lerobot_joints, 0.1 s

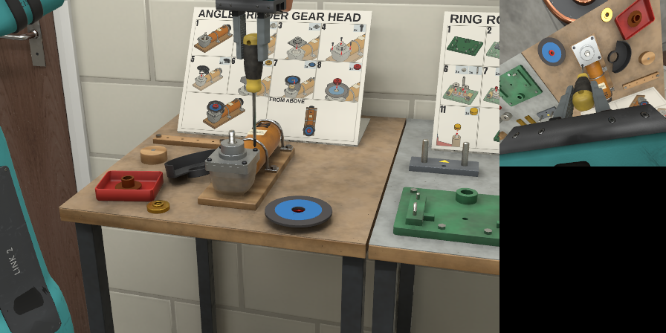R joints 41 -14 97 0 97 -14, 395 -294 263, 0 0 -100, 46 89 0, 31. Camera -780 -347 532, 92 5 -38, 4 -100 -3
{"j1.pos": 41.3, "j2.pos": -13.5, "j3.pos": 96.7, "j4.pos": -0.1, "j5.pos": 96.8, "j6.pos": -14.2, "grip.pos": 28}

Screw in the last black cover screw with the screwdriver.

{"j1.pos": 41.3, "j2.pos": -13.5, "j3.pos": 96.7, "j4.pos": -0.1, "j5.pos": 96.8, "j6.pos": -43.2, "grip.pos": 20}
